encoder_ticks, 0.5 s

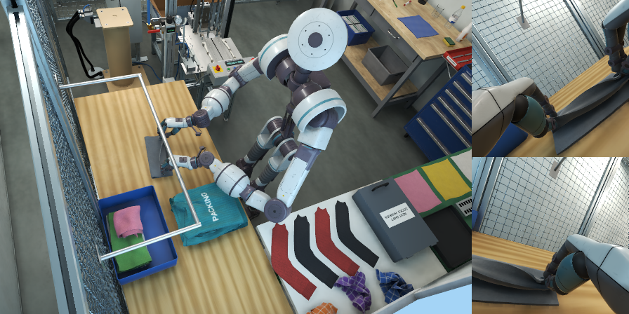R joints 6 36 -31 116 -33 -59 84, 604 -236 65, 56 -1 -83, 76 -38 52, 0, tips 19 47 153, 30 60 154, 6 65 156. L joints 39 33 -69 105 -23 -50 75, 649 -24 53, 50 -15 -85, -81 25 -53, 0, tips 23 -47 153, 32 -66 156, 6 -62 153. Torso joints 569. Base. Camera 949 876 1669, -36 -44 -82, -90 39 19
2118,2452,1696,3367,1672,1381,3001,0,19,47,153,30,60,154,6,65,156,2490,2424,1258,3243,1786,1484,2903,0,23,-47,153,32,-66,156,6,-62,153,569,0,0,2048

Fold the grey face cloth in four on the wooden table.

2152,2463,1700,3367,1740,1377,2964,0,25,80,138,28,41,145,7,52,149,2521,2417,1259,3238,1845,1470,2871,0,26,-80,139,29,-41,144,6,-56,149,569,0,0,2048
